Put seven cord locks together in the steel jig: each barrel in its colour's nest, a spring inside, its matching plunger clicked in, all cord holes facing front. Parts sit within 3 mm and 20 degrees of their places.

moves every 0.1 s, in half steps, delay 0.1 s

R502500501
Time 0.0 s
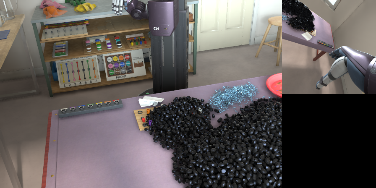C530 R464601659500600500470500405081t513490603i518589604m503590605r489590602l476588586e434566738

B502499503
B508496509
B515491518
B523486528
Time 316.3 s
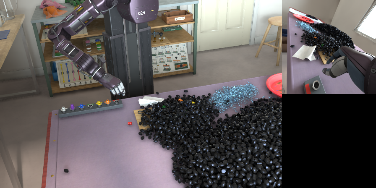C530 R466664544530594516582483445008t513525604i513554606m506537562r492534555l482533550e392613598

R566498498487464499500
R564498499487464499500e533514449
R564498499487462499500
R562500498487462499500
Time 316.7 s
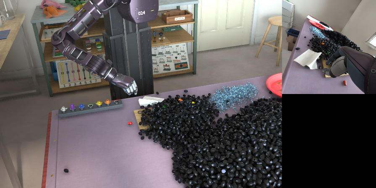C530 R478664544526595514593479470008t513525604i513554606m506537562r492534555l482533550e398616588

R564500499486462496500
R564498499486464496500
R565498500487464499500
R565498500487464499500
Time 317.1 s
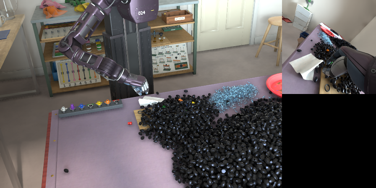C530 R491664543524596512597476497008t513525604i513554606m506537562r492534555l482533550e409622579

R564498499486462498500
R563498501486462498500
R563500501487464499500
R561500500487464499500
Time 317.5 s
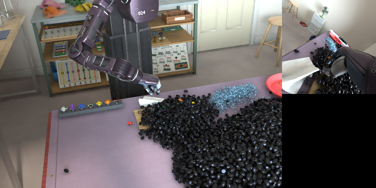C530 R504664543522597509594476525008t513525604i513554606m506537562r492534555l482533550e422626572

R564498499487462499500
R564498499487462499500e564490456
R564500499486464498500e559476449
R561500500486464498500e558472451
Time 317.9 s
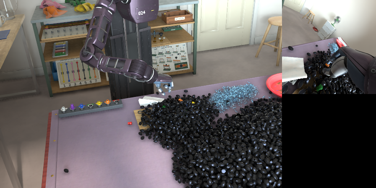C530 R518664542521598505582480554008t513525604i513554606m506537562r492534555l482533550e436624563

R561504500487464499500e567474459
R558508501487466499500e569478466
R543516501490472498500e553482477
R525522502492482499500e534488486
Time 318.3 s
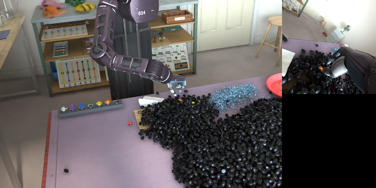C530 R528666542521598503569483571008t513525604i513554606m506537562r492534555l482533550e449620556

R510516502496492500500e516492494
R503506503
R499500502500500500500
hold
hold
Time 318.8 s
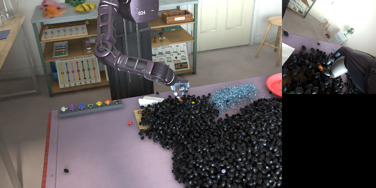C530 R529668542521598502566484574008t513525604i513554606m506537562r492534555l482533550e451619555

hold
hold
hold
hold
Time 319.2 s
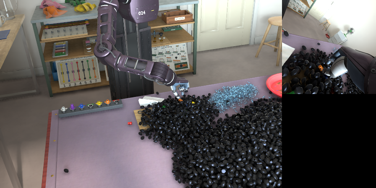C530 R529668542521598502566484574008t513525604i513554606m506537562r492534555l482533550e451619555

hold
hold
hold
hold
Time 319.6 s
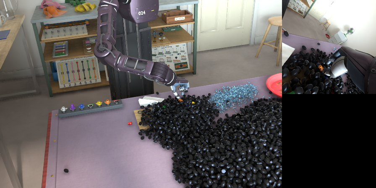C530 R529668542521598502566484574008t513525604i513554606m506537562r492534555l482533550e451619555

hold
hold
hold
R501506503497500501500t500501500i500498500
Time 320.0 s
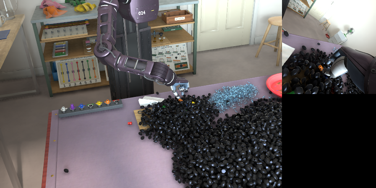C530 R529668542521598502566484574008t513525604i513554606m506537562r492534555l482533550e451619555

R502514505494498504500t500502499i500497499m500500499l501500499
R501518507493498506500t499500500i500499500m500500501l501500500
R501518507494498504500t499500500
R500514504
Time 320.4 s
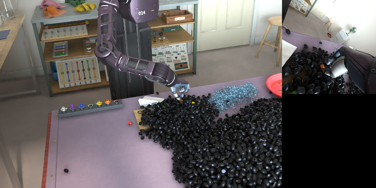C530 R529672542518598499565489575006t513526604i513552605m506537562r492534555l483533550e452620556

R501510503497500501500
R501508503
R501508503
R499508502
